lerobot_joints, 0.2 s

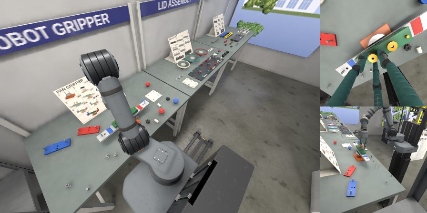R joints -14 27 20 124 -11 42 145, 501 -27 136, 0 0 -100, 20 -98 0, 38. Torso joints 813. Base. Camera -7 113 793, 44 -47 -77, -73 -69 0
{"j1.pos": -14.1, "j2.pos": 26.8, "j3.pos": 19.9, "j4.pos": 123.9, "j5.pos": -11.3, "j6.pos": 42.2, "j7.pos": 145.1, "grip.pos": 30, "t1.pos": 813.3, "forward.pos": 0.0, "left.pos": 0.0, "turn_left.pos": 0.0}

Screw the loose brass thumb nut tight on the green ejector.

{"j1.pos": -11.6, "j2.pos": 23.0, "j3.pos": 19.3, "j4.pos": 124.6, "j5.pos": -11.3, "j6.pos": 42.0, "j7.pos": 129.0, "grip.pos": 30, "t1.pos": 813.3, "forward.pos": 0.0, "left.pos": -0.1, "turn_left.pos": 0.0}
